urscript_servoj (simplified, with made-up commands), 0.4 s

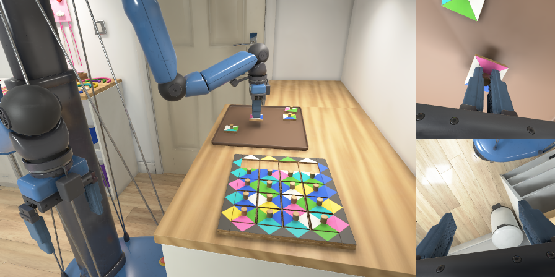R joints 8 -26 140 0 -114 -8, 258 -239 84, 0 0 -100, 0 100 0, 94. L joints 46 6 104 0 -110 -19, 346 495 51, 0 1 -100, -46 89 1, 12. Torso joints 691. Base. Camera 672 -436 430, -46 77 -44, 87 48 -5
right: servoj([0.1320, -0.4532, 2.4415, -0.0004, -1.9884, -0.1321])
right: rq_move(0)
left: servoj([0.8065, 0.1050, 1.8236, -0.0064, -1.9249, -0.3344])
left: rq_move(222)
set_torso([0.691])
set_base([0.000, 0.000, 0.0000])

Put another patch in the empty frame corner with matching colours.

right: servoj([0.1329, -0.4527, 2.4409, -0.0001, -1.9885, -0.1329])
left: servoj([0.6336, 0.1278, 1.8432, -0.0081, -1.9694, -0.1540])
left: rq_move(238)
set_base([0.000, 0.000, -0.0002])
